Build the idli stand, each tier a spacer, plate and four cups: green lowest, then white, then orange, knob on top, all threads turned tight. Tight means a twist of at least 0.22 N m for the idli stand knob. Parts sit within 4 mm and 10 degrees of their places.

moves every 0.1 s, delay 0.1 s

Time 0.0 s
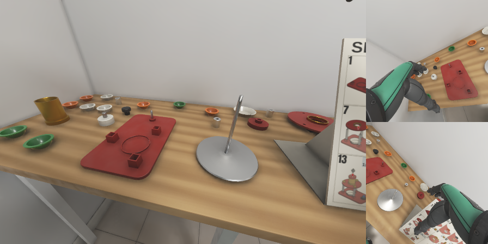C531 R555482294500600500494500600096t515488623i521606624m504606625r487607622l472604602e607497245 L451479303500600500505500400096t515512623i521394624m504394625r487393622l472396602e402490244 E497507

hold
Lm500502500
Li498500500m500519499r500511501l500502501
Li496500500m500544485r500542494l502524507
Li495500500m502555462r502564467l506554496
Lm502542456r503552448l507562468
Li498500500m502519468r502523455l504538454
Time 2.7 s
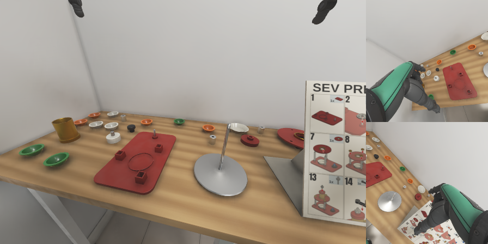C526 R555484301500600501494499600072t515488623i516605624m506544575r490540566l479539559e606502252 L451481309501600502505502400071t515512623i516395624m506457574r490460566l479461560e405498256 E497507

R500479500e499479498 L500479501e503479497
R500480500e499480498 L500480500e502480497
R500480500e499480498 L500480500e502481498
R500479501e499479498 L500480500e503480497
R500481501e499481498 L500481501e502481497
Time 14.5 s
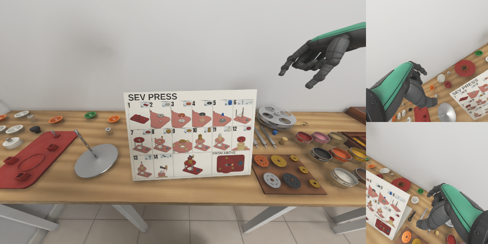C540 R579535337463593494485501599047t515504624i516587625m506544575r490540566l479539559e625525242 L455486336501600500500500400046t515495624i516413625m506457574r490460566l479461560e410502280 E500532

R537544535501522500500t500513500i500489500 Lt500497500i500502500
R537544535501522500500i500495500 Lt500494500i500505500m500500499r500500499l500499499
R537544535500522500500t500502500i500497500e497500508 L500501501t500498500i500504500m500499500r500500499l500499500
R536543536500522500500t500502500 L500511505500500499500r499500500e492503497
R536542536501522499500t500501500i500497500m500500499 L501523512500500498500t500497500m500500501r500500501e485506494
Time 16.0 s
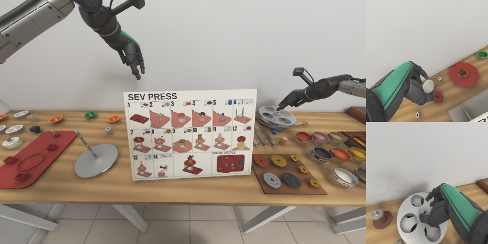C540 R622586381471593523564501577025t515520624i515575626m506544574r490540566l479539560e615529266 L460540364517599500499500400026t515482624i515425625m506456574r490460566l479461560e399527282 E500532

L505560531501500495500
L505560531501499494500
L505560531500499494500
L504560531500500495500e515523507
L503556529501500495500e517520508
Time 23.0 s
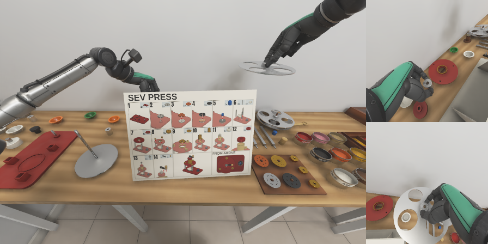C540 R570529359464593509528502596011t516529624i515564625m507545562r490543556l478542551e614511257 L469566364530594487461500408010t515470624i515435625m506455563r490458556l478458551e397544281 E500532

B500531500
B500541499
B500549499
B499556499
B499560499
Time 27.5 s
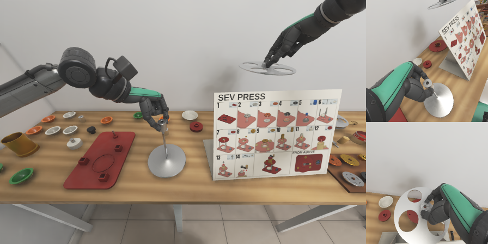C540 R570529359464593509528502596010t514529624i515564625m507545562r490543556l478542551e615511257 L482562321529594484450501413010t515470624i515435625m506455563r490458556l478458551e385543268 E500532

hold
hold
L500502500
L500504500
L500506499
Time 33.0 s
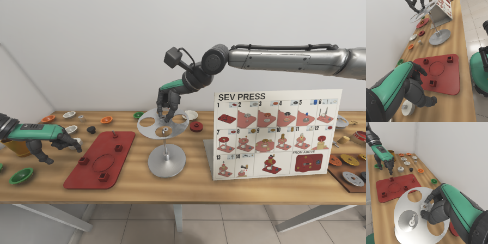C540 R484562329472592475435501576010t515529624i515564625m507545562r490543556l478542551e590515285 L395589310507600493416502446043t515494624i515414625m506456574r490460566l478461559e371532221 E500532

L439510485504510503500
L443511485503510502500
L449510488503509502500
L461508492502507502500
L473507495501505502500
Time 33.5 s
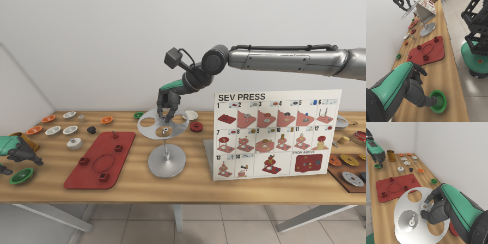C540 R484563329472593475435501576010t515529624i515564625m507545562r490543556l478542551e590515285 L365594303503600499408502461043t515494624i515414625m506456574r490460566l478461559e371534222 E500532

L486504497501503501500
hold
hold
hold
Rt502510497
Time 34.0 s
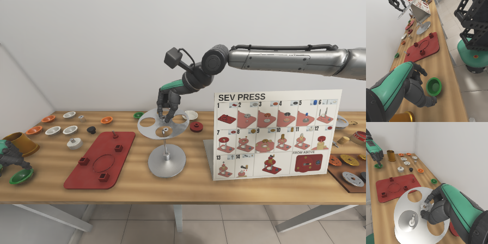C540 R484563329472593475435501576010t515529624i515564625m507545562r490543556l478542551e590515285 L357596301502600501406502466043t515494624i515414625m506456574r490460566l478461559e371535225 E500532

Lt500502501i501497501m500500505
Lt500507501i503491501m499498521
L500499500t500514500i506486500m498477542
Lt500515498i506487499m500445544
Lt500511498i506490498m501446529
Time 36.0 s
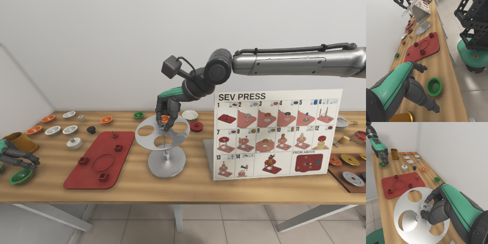C540 R484564320473593475435502576010t515529624i515564625m507545562r490543556l478542551e592512282 L357596301502600501406502465096t515512623i524394624m506394625r490460566l478461559e371535225 E500532

R500505500
R500506500
R500505500
R500503499
hold
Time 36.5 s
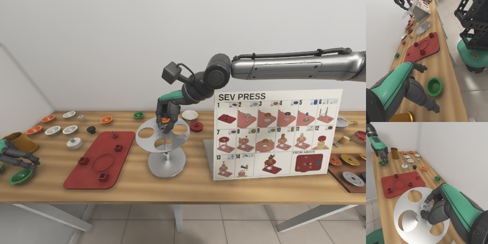C540 R484567320473593475435502576010t515529624i515564625m507545562r490543556l478542551e592513283 L357596301502600501406502465096t515512623i524394624m506394625r490460566l478461559e371535225 E500532

hold
R501508500
R501517500
R500523500
R500525500500500501500
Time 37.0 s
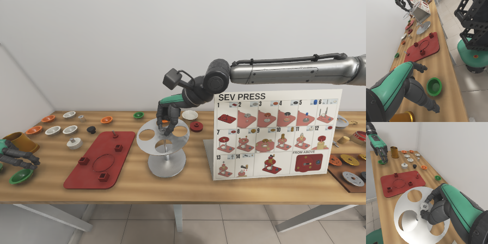C540 R484570320473593475435502576010t515530624i515564625m507545562r490543556l478542551e593515283 L357596301502600501406502465096t515512623i524394624m506394625r490460566l478461559e371535225 E500532

R500524500e499507503
R501523500e498505503
R500523500e497505504
R500523500
R500524500
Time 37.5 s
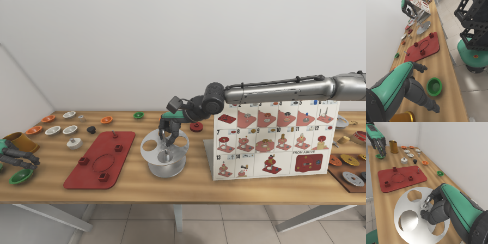C540 R484583321472593475435501576010t515529624i515564625m507545562r490543556l478542551e592519285 L357596302502600501406502465096t515512623i524394624m506394625r490460566l478461559e370535225 E500532

R500523500
R501520500
R501515499
R500508500
R500502500
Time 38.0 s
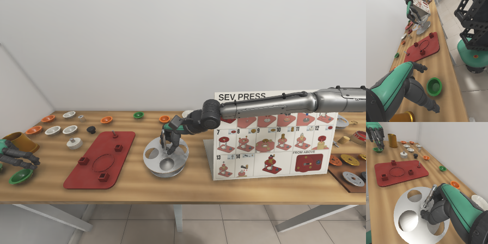C540 R484594320472593475435501576010t515529624i515564625m507545562r490543556l478542551e591523287 L357596301502600501406502465096t515512623i524394624m506394625r490460566l478461559e371535225 E500532

hold
hold
hold
Rt502507499i501492498 L501509500t500493501i500503501m500503500
Rt500502499i500497499 L501517500t500488501i500508501m500509500
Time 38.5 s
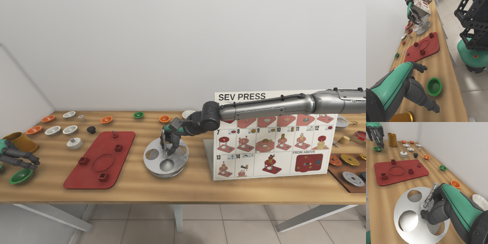C540 R484595320472593475435501576010t515529624i515564625m507545562r490543556l478542551e590524287 L357596301502600501406502465096t515512623i524394624m506394625r490460566l478461559e371535225 E500532

Rt500499500i500501500 L501519500t500485501i500511501m500513500
Rt500499500i500502500 L501515500t500488500i500512500m500512500
Rt500499500i500502500 L501509499t500495500i500511500m500511500
R500498500t500498500i500502500 Lt500497500i500504500m500505500
R500491500t500494500i500506500m500499502r500499501l500499501 Lt500497500m500501500
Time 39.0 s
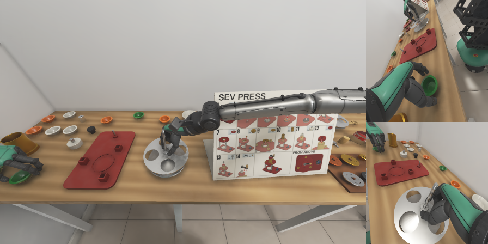C540 R484595320472593475435501576013t515528624i515566625m507545562r490543556l478542551e590523287 L358604301502600500406502466070t515495624i524409625m506409625r490460566l478461559e371536226 E500532

R501481501501500499500t500489500i500511500m500499506r501497503e500489497 Lt500495500i500499500m500499500r500500499l501500499
R506471503503500497500t500484500i500515500m500499508r500498506l501498505e503483494 Lt500499500i500502500m500502500r500500501l501500500
R511464506504500495500t500485500i500515500m500499507r500499504l501499504e507480490 Lt500498500i500501500r500500499
R519456508505500494500m500500506r500500503e511480486 Lt500502500i500503500r500500501l500500501
R525448510507500492500r500500502l500500502e514478482
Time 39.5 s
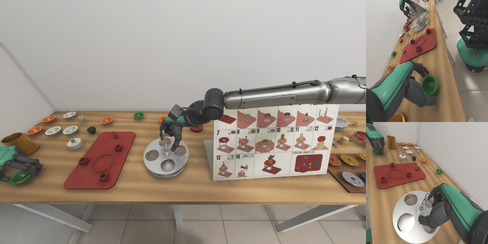C540 R486585322475594478436501577036t515512624i515582625m507543570r490540561l478539555e592518285 L358604302502600501406502465065t515492624i524412626m506412625r490460566l479461559e371536226 E500532

R532446509507500491500r500500502e516479479
R535444508508500490500r500500502l500500502
R538445506508500490500r500500502
R540448505508501490500r500500502l501500502
R543450504508501490500m500500501r500500502e515488476
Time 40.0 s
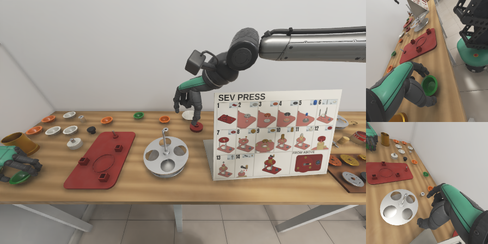C540 R503557327490599491436500577043t515507624i515587625m507544574r490540564l478540557e600508274 L358604302502600501406502465065t515493624i524413626m506413625r490460566l479461560e371536226 E500532

R545452504509500489500e513488476
R547455504509500489500l500500501e513492477
R550457504509501489500e513495478
R553462504509500489500
R555469505509500488500
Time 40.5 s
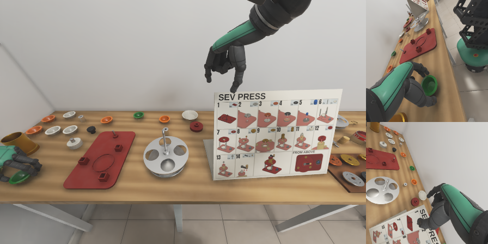C540 R527532330508599507437500577043t515507624i515587625m507544575r490540566l479539559e608503261 L358604301502600501406502465065t515493624i524413626m506413625r490460566l479461560e371536226 E500532

R552482508508500489500
R545494509507499490500
R531507507505499493500e511510488
R517514504503499496500
R506511502502500498500
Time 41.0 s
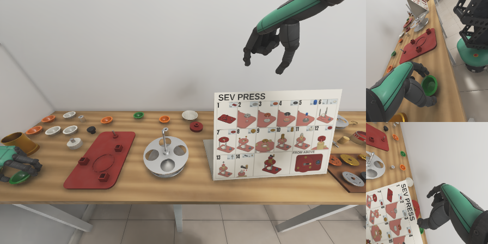C540 R552525334524595520435500576043t515507624i515587625m507544575r490540566l479539559e615508253 L358604301502600501406502465065t515493624i524413626m506413625r490460566l479461560e370536226 E500532

hold
R500501500500500499500
hold
hold
hold
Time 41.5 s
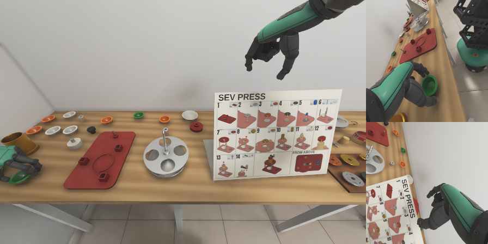C540 R553528334526594522435500576043t515507624i515587625m507544575r490540566l479539559e616510252 L358604301502600501406502465065t515493624i524413626m506413625r490460566l479461560e370536226 E500532

hold
L500499500500501500500t500495500i500505500m500506500
L500499500500502500500t500490500i500510500m500511500
L500499500500502500500t500496500i500501500m500501500r500500499l500500499
Lt500501500i500501500m500501500r500500499l501500500
Lt500498500i500501500m500502500
Lt500497500i500503500r500500498l500500499
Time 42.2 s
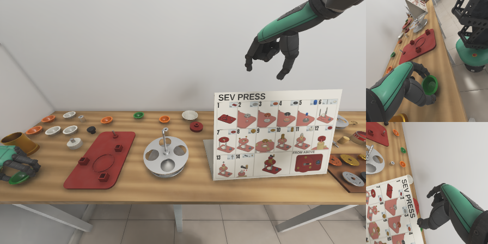C540 R553528334526594522435500576043t515507624i515587625m507544575r490540566l479539559e616510252 L358604301501600501405502468056t515489624i524418626m506417625r490460566l479461559e370536227 E500532

Ll500500498
L500498500i500502500r500500497
L501489500500499500500t500496500l500499498
L502478500r500499498
L509465499500501500500
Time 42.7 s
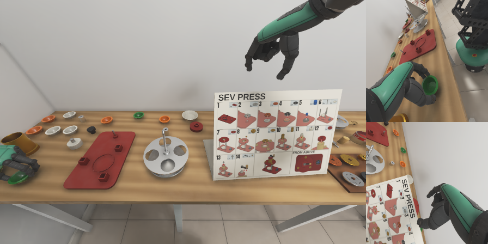C540 R553528334526594522435500576043t515507624i515587625m507544575r490540566l479539559e617509252 L358602301502600501406502467054t515489625i524420626m506420626r490460563l479461557e371536226 E500532

L519456499500504500500
L532454498500507500500
L543457498500509500500
L551462498499510500500
L555467498499510500500
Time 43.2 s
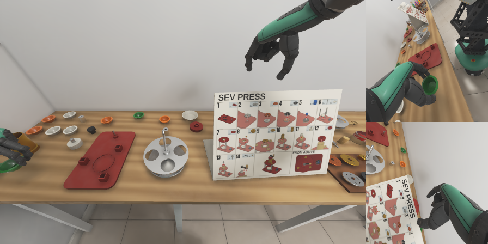C540 R553528334526594522435500576043t515507624i515587625m507544575r490540566l479539559e616509252 L370581301501600501403501475053t515488625i524420626m506420626r490459562l479460556e371532220 E500532

L559472499500511499500
L560476500500511499500
L561478500500511499500
L562480500500511499500
L563481501500512499500
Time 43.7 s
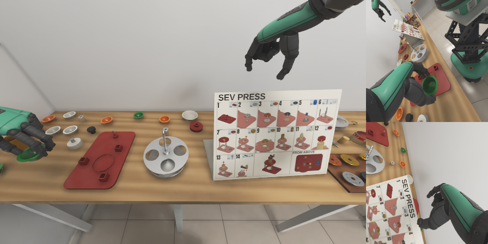C540 R553528334526594522435500576043t515507624i515587625m507544575r490540566l479539559e616509252 L400567300500600500400500494053t515488625i524420626m506420626r490459562l479460556e371532222 E500532

L562483502499512499500
L562484503499512499500
L563485503500512499500e507510547
L563487504500512499500
L563488505500513499500
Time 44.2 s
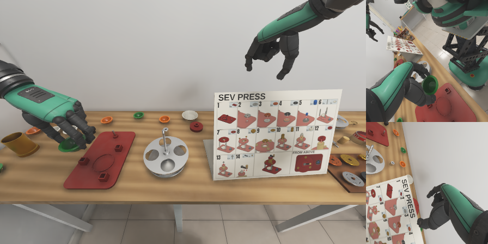C540 R553528334526594522435500576043t515507624i515587625m507544575r490540566l479539559e617509252 L433558301501600499401501516053t515488625i524420626m506420626r490459562l479460556e372537240 E500532

L563489506500513499500
L563490507500514499500
L563494509500514499500
L563497511500515499500e544499553
L563501514501517499500e550497549
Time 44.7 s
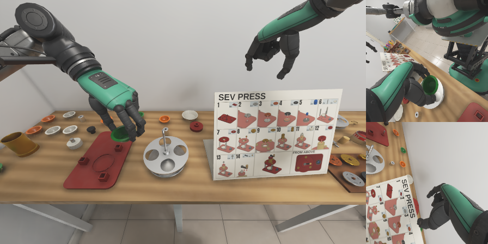C540 R553528334526594522435500576043t515507624i515587625m507544575r490540566l479539559e616509252 L465553305501600498408501539053t515488625i524420626m506420626r490459562l479460556e387541271 E500532

L560506517501518499500e554499543
L552516520501518499500e552504534
L541527522501517499500e547507525
L525541523500515499500e536514516
L512550522500513499500t501497500i499502500e524518508
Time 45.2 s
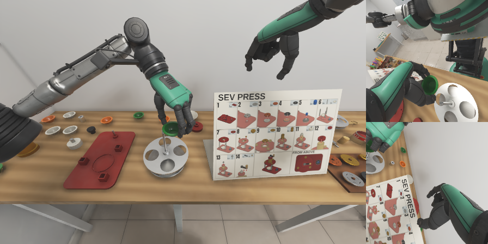C540 R553528334526594522435500576043t515507624i515587625m507544575r490540566l479539559e616509252 L494559314501600498424501565053t515488625i524420626m506420626r490459562l479460556e413541291 E500532

L502554517501509499500e511521502
L497550511501506500500e504520499
L496540506501503500500e500516497
L498528502
L499514500
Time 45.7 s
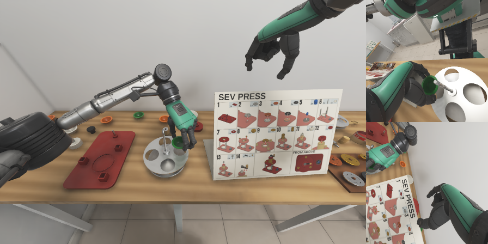C540 R553528334526594522435500576043t515507624i515587625m507544575r490540566l479539559e616509252 L496584322500600498435502576053t515488625i523420626m506420626r490459562l479460556e420551293 E500532

L499505500500500500500
hold
L500499500
L500500500
L500506503
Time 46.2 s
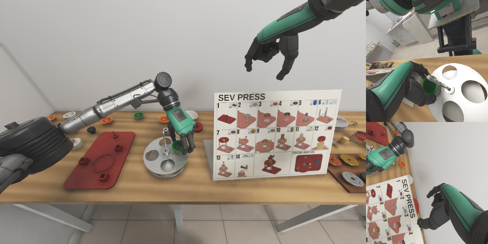C540 R553528334526594522435500576043t515507624i515587625m507544575r490540566l479539559e616510252 L496588322501600498435502576053t515488625i523420626m506420626r490459562l479460556e420552292 E500532

L500512505
L500514504
L500511502
L500506500501500499500
hold
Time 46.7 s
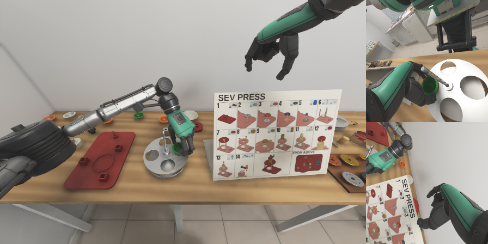C540 R553528334526594522435500576043t515507624i515587625m507544575r490540566l479539559e616510252 L496593324501600498435502576053t515488625i523420626m506420626r490459562l479460556e421554292 E500532

hold
L500500500t499496499m500502499
hold
hold
hold
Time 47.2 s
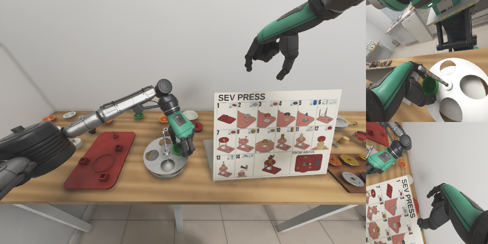C540 R553528334526594522435500576043t515507624i515587625m507544575r490540566l479539559e616510252 L496594324501600499435502576053t515488624i523420626m506420625r490459562l479460556e420555292 E500532

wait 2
L500500500500499500500t500498500i500501500m500501500
L500500500500498500500t501500500i500501500m500501500
Lt500501500i500499500m500499500
Lt500502500i500498500m500498500
Lt500502500i500497500m500497500
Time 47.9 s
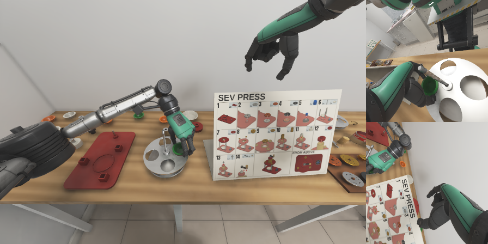C540 R553528334526594522435500576043t515507624i515587625m507544575r490540566l479539559e616510252 L496594324501600499434502575054t515489624i523420626m506420625r490459562l479460556e420555292 E500532

L500498500t500503500i500496500m500497500
L500489500500501501500t500503500i500495500m500495500r500500502l500500501
L500478500l500500502
L498465499500499500500r500501503
L494455499500497500500r500500502e493480502
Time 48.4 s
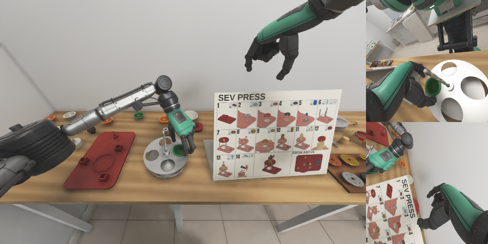C540 R553528334526594522435500576043t515507624i515587625m507544575r490540566l479539559e616510252 L496590324501600499435501576063t514493624i523414626m506414625r490459563l478460557e421553292 E500532

L484448499500493500500r500500502e484476498
L473446498500488500500r500500501l500501501
L460453496500484500500
L450464493499481500500
L443475492499478500500e449493468
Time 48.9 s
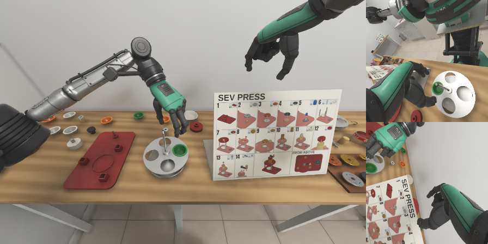C540 R553528334526594522435500576043t515507624i515587625m507544575r490540566l479539559e616510252 L485565323501600500423501564065t515493624i523413626m506413625r490459566l478461559e410543290 E500532

L440484491499477500500l501500500e448494460
L438492489500477500500e450496453
L437496488500477500500e455497448
L437501487499477501500e460497443
L437503488499477501500
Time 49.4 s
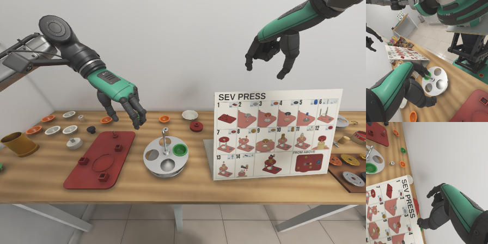C540 R553528334526594522435500576043t515507624i515587625m507544575r490540566l479539559e616509252 L454557318502600501404501529065t515493624i523413626m506413625r490460566l479461559e385541268 E500532

L438506488500478500500
L438508488500478500500
L438509488500477500500
L438510489499477501500
L439512489499478501500
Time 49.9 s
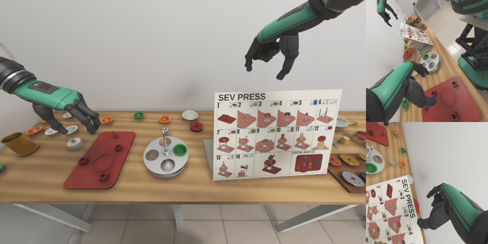C540 R553528334526594522435500576043t515507624i515587625m507544575r490540566l479539559e617510252 L422560311502600501401502488065t515493624i523413626m506413625r490460566l479461559e371537237 E500532

L439514489500478501500
L439515490500477500500e503489460
L438515491500477500500e504494467
L439516492500478500500
L439518493500478501500
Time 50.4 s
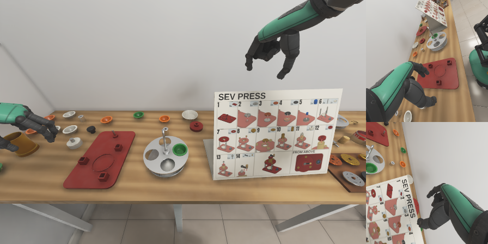C540 R553528334526594522435500576043t515507624i515587625m507544575r490540566l479539559e616509252 L390567306502600501414502449065t515493624i523413626m506413625r490460566l479461559e372530214 E500532

L440521494500478501500
L441521495500478501500
L441522497500478501500
L441524499500478501500
L442526502500478501500
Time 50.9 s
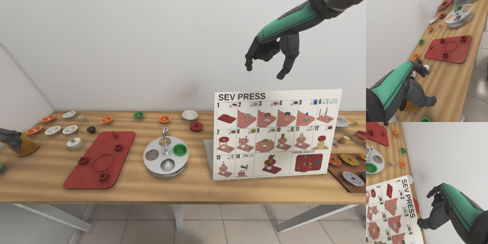C540 R553528334526594522435500576043t515507624i515587625m507544575r490540566l479539559e616509252 L358578303501600501441502419065t515493624i523413626m506413625r490460566l479461559e373528208 E500532

L444528504500479501500
L449528506500481501500
L457526508500483501500
L468521508500486501500
L479516507500490501500
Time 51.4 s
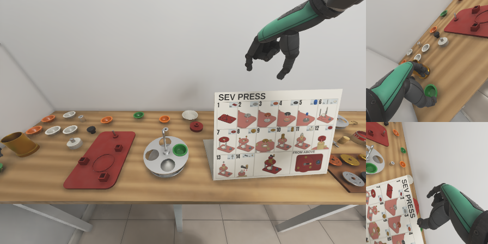C540 R553528334526594522435500576043t515507624i515587625m507544575r490540566l479539559e617509252 L331591304501600501473501404065t515493624i523413626m506413625r490460566l479461559e371532216 E500532

L490508505501495501500
hold
hold
L501500500500500500500
L501501500
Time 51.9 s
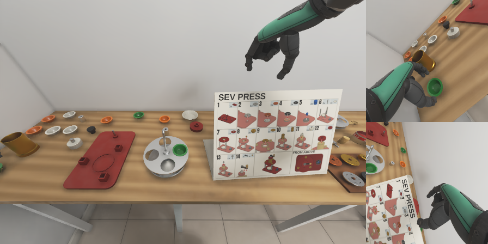C540 R553528334526594522435500576043t515507624i515587625m507544575r490540566l479539559e616509252 L325596306500600502482502402065t515493624i523413626m506413625r490460566l479461559e371534220 E500532

L501509500
L501517500
L501519500500500499500
L500516500
L501509500
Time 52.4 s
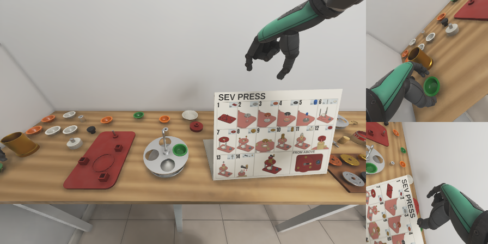C540 R553528334526594522435500576043t515507624i515587625m507544575r490540566l479539559e616509252 L325601306500600502482502402065t515493624i523413626m506413625r490460566l479461559e371535221 E500532

hold
hold
hold
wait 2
L499499499500501500500t500494500i500504499m500506500
L499499499500502500500i500509499m500511500
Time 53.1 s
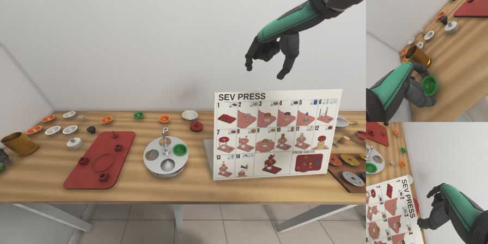C540 R553528334526594522435500576043t515507624i515587625m507544575r490540566l479539559e616509252 L325604306501600502482502402065t515493624i523413626m506413625r490460566l479461559e371535222 E500532

L500499500500502500500t500494500i500510499m500506500
L500499500t500495500i500505500m500505500
Lt501497500i500500501m500501500
Lt501496500r500500498l500500499
Lr500500497l500500498
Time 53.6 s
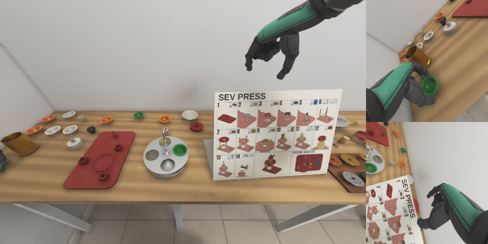C540 R553528334526594522435500576043t515507624i515587625m507544575r490540566l479539559e616509252 L325603306501600502480502402054t515489624i524420625m506421625r490460566l479461559e371535222 E500532

L500498500t500496500
L500489500500499500500i500502499r500500498l500499498
L501478500500498500500
L505464500
L512454500500501500500
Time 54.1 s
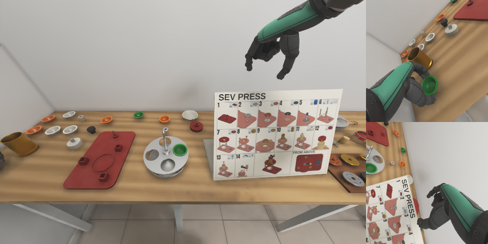C540 R553528334526594522435500576043t515507624i515587625m507544575r490540566l479539559e617509252 L325599306501600502482502402054t515489624i524419625m506420625r490460563l479460557e371534221 E500532

L524450501500503500500
L536454502500504500500
L548463504500505500500
L556473506500506499500e504492483
L561484508500506499500e503496487
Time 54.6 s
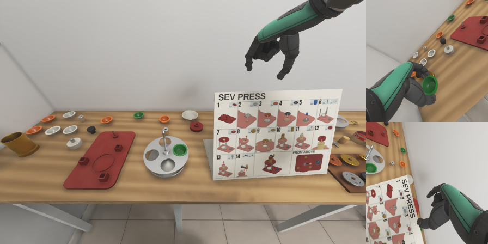C540 R553528334526594522435500576043t515507624i515587625m507544575r490540566l479539559e616509252 L339577307500600502477502403054t515489624i524419625m506420625r490460562l479460556e372528211 E500532

L562491509500506499500
L563496510500506499500
L562499510500506499500
L563502511500507500500
L563503512500507500500
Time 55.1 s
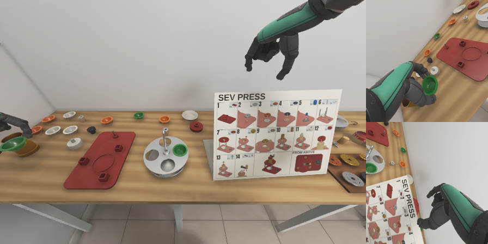C540 R553528334526594522435500576043t515507624i515587625m507544575r490540566l479539559e616509252 L371572312500600502467502406054t515489624i524419625m506420625r490460562l479460556e374526207 E500532

L563504513500506499500
L562506513500506499500
L561507513500506499500
L561507513500506500500
L562507513500506500500
